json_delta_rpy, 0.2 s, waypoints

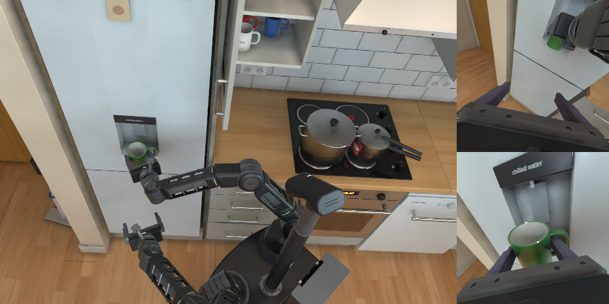R 676 88 1141, 89 -31 -34, -33 -94 0, 78. L 459 241 1074, 74 -34 -57, -37 -93 7, 110. Camera -149 543 2419, 37 -47 -80, -70 -71 9

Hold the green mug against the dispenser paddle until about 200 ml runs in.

{"right": {"position": {"x": 0.4, "y": -1.0, "z": 0.8}, "rotation": {"roll": -0.1, "pitch": -0.1, "yaw": 0.0}, "grip": 0.62}, "left": {"position": {"x": -0.7, "y": -0.6, "z": 0.5}}}
